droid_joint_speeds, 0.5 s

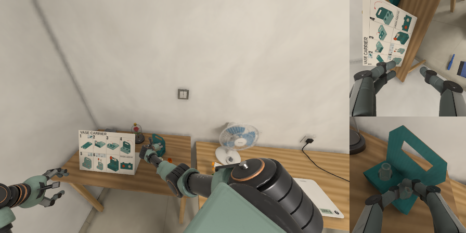R joints 34 1 41 -52 -55 139, 672 -395 90, 42 -65 -64, -54 -74 40, 2, tips 0 -13 145, 12 -3 143, -12 15 147. L joints 26 -7 105 12 -100 -23, 611 125 320, 48 -33 -81, -71 40 -58, 50, tips 0 34 145, 12 -33 146, -12 -33 146. Torso joints 851. Base. Head -43 35. Camera 119 -60 829, 60 -56 -58, -68 -73 0

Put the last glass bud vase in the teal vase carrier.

[0.00, 0.00, 0.00, 0.00, 0.00, 0.00, 0.77, 0.000, -0.027, 0.001, 0.000, 0.049, 0.006, 0.000, 0.026, 0.001, 0.00, 0.00, 0.00, 0.00, 0.00, 0.00, 0.61, 0.000, 0.000, 0.000, 0.000, 0.000, 0.000, 0.000, 0.000, 0.000, 0.000, 0.000, 0.000, 0.000, 0.00, 0.00]
